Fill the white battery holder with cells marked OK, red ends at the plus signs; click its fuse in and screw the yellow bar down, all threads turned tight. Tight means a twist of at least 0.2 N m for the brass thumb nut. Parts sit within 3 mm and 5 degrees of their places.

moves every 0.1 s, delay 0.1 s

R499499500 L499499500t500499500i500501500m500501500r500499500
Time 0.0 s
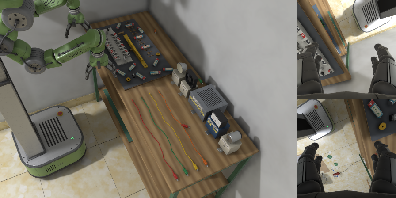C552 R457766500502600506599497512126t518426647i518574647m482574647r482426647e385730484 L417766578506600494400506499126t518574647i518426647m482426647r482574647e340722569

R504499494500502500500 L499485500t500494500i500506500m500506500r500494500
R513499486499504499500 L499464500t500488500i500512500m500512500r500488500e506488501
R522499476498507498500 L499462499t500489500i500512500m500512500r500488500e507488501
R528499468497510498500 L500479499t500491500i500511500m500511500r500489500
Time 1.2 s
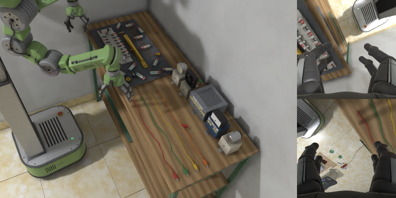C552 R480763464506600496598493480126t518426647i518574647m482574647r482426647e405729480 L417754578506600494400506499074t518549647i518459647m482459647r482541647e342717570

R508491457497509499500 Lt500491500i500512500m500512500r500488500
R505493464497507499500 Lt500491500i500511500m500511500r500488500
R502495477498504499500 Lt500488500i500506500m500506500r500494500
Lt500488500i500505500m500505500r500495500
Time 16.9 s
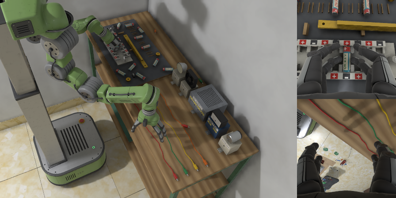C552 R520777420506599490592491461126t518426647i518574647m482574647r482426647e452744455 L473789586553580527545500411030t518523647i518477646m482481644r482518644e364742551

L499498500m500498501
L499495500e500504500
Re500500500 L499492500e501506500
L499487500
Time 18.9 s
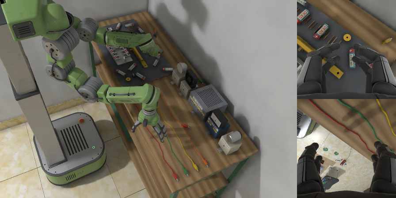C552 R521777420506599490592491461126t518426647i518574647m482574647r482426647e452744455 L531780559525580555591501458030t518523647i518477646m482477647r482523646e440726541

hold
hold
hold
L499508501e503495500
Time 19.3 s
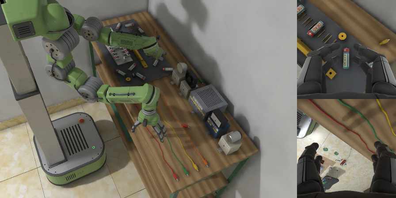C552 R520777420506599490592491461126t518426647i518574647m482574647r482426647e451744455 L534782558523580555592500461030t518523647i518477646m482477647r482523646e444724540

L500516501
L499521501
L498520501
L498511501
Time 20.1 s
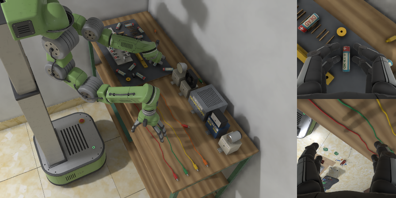C552 R520777420506599490592491461126t518426647i518574647m482574647r482426647e451744455 L534790558524580555592500461030t518523647i518477646m482477646r482523646e445725540

Lt500494500i500505500m500505500r500495500
hold
Lt500494500i500505500m500505500r500495500
Lt500495500i500505500m500506500r500495500
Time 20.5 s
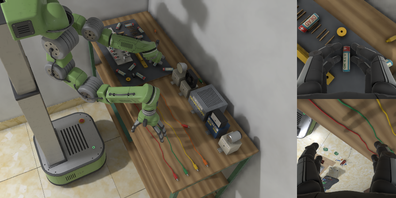C552 R520777420506599490592491461126t518426647i518574647m482574647r482426647e451744455 L534790558524580555592500461022t518518647i518481646m482478647r482519646e445725540

L499500501i500505500m500506500r500495500
Lm500506499
Li500501500m500503499r500499500
Li500501500m500506499r500499500
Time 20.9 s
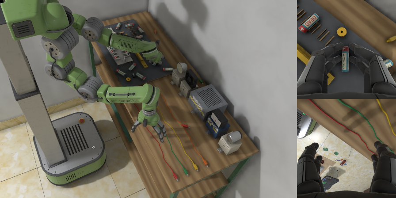C552 R520777420506599490592491461126t518426647i518574647m482574647r482426647e451744455 L534790558523580555592500461011t518513647i518486646m482481647r482514647e445725540

Lm500507499
Lm500508499
Lm500508499
Lm500508499
Lm500509498
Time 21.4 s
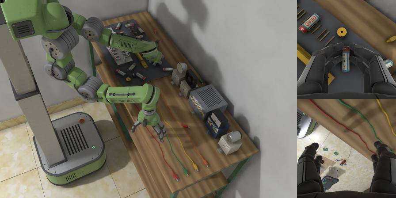C552 R520777420506599490592491461126t518426647i518574647m482574647r482426647e451744455 L534790558523580555592500461011t518513647i518487646m482483647r482515647e445725540

Lr500498499
Lm500509497r500497499
Lm500509497
Lm500509497r500496499
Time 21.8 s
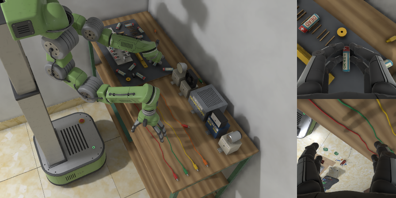C552 R520777420506599490592491461126t518426647i518574647m482574647r482426647e451744455 L534790558523580555592500461011t518513647i518487646m482485648r482516647e445725540

Lm500509497r500495499
L499499500
L498490501
L497480502m500509496r500494498
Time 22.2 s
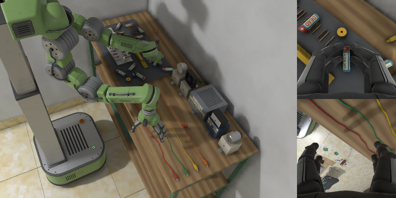C552 R520777420506599490592491461126t518426647i518574647m482574647r482426647e451744455 L534790558524580555592500461011t518513647i518487646m482486647r482516647e445725540

L488471507500503500500
L475471513500507500500r500492497
L462480521500510500500r500491497e451526515
L455491526501513500500r500490497e444532518
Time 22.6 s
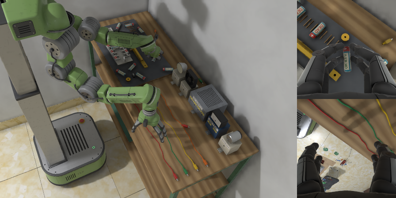C552 R521777420506599490592491461126t518426647i518574647m482574647r482426647e451744455 L531782560525580554591500458011t518513647i518487646m482487646r482517648e437727543

L450499528501514500500r500490496
L450500528500514500500r500489496
L450500529500514501500r500489496
L450500529501514501500m500508497r500489496
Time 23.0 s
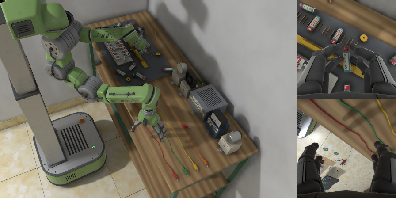C552 R520777420506599490592491461126t518426647i518574647m482574647r482426647e452744455 L511779572537580547580499440011t518513647i518487646m482486646r482516647e412738551

L449500529501514500500r500488496
L448500529500514500500
L449500529500515501500
L449500529501515501500r500488495
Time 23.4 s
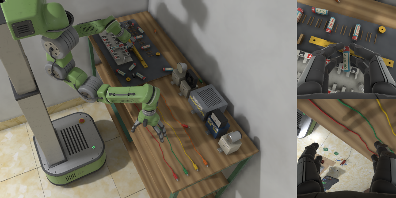C552 R521777420506599490592491461126t518426647i518574647m482574647r482426647e452744455 L494779582544580540568499426011t518513647i518487646m482486647r482516647e387742555

Re500499500 L450501528501514500500m500509497e457507486
L451502527500513500500r500488495
L462506521500510500500m500510497
L476510513500506500500r500488496
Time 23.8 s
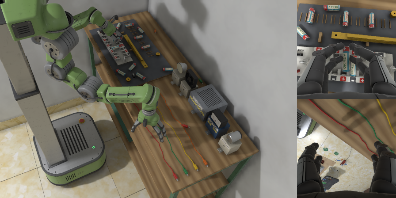C552 R520777420506599490592491461126t518426647i518574647m482574647r482426647e452744455 L472779596552580529549499413011t518513647i518487646m482485647r482514647e368744550

L489510506501503501500m500511496
hold
Lm500512496
hold
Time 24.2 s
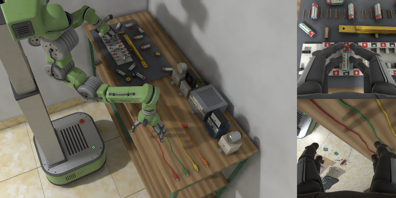C552 R520777420506599490592491461126t518426647i518574647m482574647r482426647e452744455 L466782599554580526543500410010t518513647i518487646m482484647r482514647e365743546

Lm500513495
Lr500488495
L499502500e499496500
L500508500500499499500m500514495
L500511500
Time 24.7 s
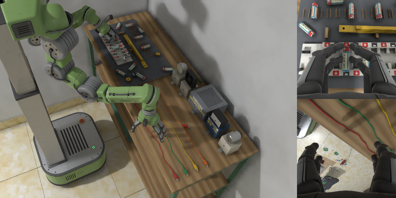C552 R520777420506599490592491461126t518426647i518574647m482574647r482426647e452744455 L466783599553580526544500410010t518513647i518487646m482485647r482514647e365743547

L500508500m500514494
L499503501m500515494
L497501500
L497501499r500487495
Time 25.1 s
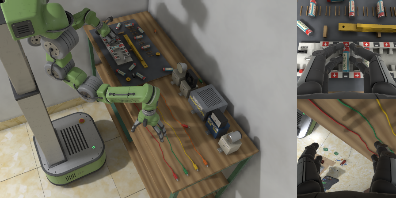C552 R520777420506599490592491461126t518426647i518574647m482574647r482426647e451743455 L466786599554580527544500410010t518513647i518487646m482485647r482514647e365743546

L498503499m500515494
L499505500
L499506501m500516494
L499504501
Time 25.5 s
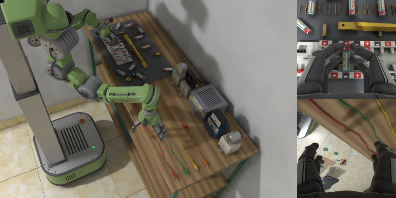C552 R520777420506599490592491461126t518426647i518574647m482574647r482426647e451743455 L466787599554580527544500410010t518513647i518487646m482485647r482514647e364744546

Lm500516493
hold
Lm500516493r500486495
hold
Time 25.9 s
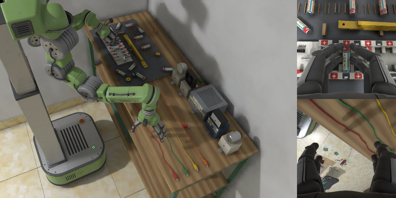C552 R520777420506599490592491461126t518426647i518574647m482574647r482426647e451743455 L466788599554580527544500410010t518513647i518487646m482485647r482514647e364744546

Lm500516493
Lt500502500i500498500m500514494r500488495
Lt500508499i500492500m500508494r500494495
Lt500509500i500490500m500505495r500497496
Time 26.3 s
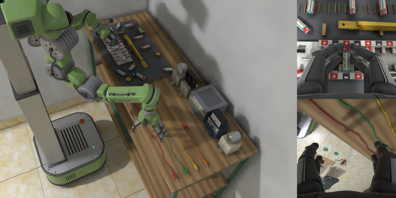C552 R520777420506599490592491461126t518426647i518574647m482574647r482426647e451743455 L466788599554580527544500410012t518514647i518486646m482486647r482515647e364744546

Lm500503495r500498496
Lm500501497r500499497
Lm500500498r500500498
Lt500501500m500499500r500501500
